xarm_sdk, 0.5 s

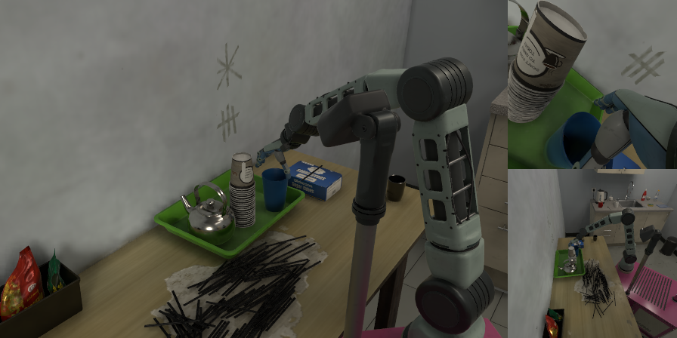R 771 259 137, 0 0 -100, 74 67 0, 81, tips 13 -18 100, 17 95 102, 3 97 101, -11 97 98, -23 94 81. Camera -521 488 852, 87 -12 -48, -13 -99 0
arm.set_servo_cartesian([770.8, 258.7, 136.6, 179.7, 0.0, 132.0])
arm.set_gripper_position(850)
arm.move_thumb(12.8, -17.6, 99.6)
arm.move_index(17.5, 95.0, 101.7)
arm.move_middle(3.2, 96.5, 101.1)
arm.move_ring(-11.0, 96.5, 98.5)
arm.move_little(-23.2, 93.9, 81.5)

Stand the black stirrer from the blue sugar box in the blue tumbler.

arm.set_servo_cartesian([784.4, 242.4, 155.4, 179.8, 0.0, 132.0])
arm.set_gripper_position(844)
arm.move_thumb(12.7, -17.8, 99.5)
arm.move_index(17.6, 98.2, 99.5)
arm.move_middle(3.2, 97.1, 101.3)
arm.move_ring(-10.9, 96.6, 98.4)
arm.move_little(-23.2, 94.8, 80.5)
